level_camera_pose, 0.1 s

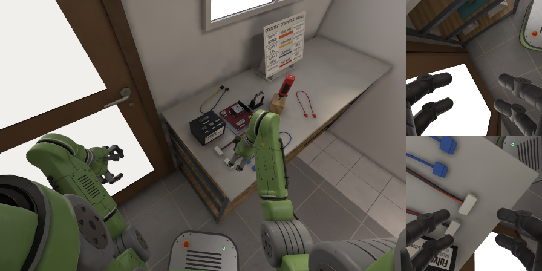R 143 633 333, -17 98 7, -41 0 -91, 57, tips 18 -37 140, 18 36 139, -18 36 139, -18 -36 139. L -336 594 278, 13 95 30, 9 29 -95, 56, tips 18 37 140, 18 -35 139, -18 -35 139, -18 35 139. Base. Camera 1594, 0 81 58, 100 0 0
R536658333483598507459500409057t500500500i500500500m500500500r500500500 L416648319513595530509529405056t500500500i500500500m500500500r500500500 B500500500

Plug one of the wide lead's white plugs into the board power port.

R536659336486599502484500401061t500498500i500503500m500503500r500497500 L419649322514595528481530407061t500502500i500496500m500496500r500503500
